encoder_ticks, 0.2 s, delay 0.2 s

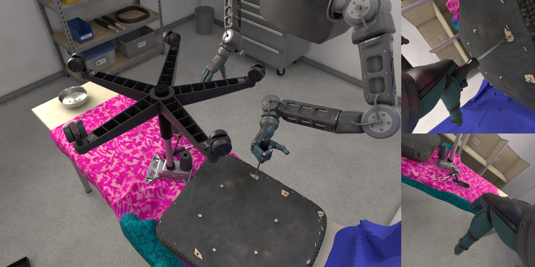R joints -66 56 -13 134 -37 -42 83, 162 -281 136, 0 0 -100, 100 0 0, 96, tips 15 -12 123, 21 106 124, 4 106 125, -13 107 122. L joints 20 46 -79 116 -38 -106 18, 376 297 227, 23 95 -20, -94 27 22, 26, tips -23 6 113, 20 -36 72, 5 -34 70, -9 -28 66. Torso joints 537. Base. Camera 940 666 1023, -41 -57 -71, -81 59 0
1300,2690,1897,3570,1626,1565,2995,96,15,-12,123,21,106,124,4,106,125,-13,107,122,2278,2567,1144,3366,1611,839,2254,26,-23,6,113,20,-36,72,5,-34,70,-9,-28,66,537,0,0,2048

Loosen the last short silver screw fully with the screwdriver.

1300,2690,1898,3570,1626,1565,2995,96,15,-12,123,21,106,124,4,106,125,-13,107,122,2281,2565,1145,3361,1611,840,2252,25,-24,6,113,20,-36,71,5,-34,68,-9,-28,61,537,0,0,2048
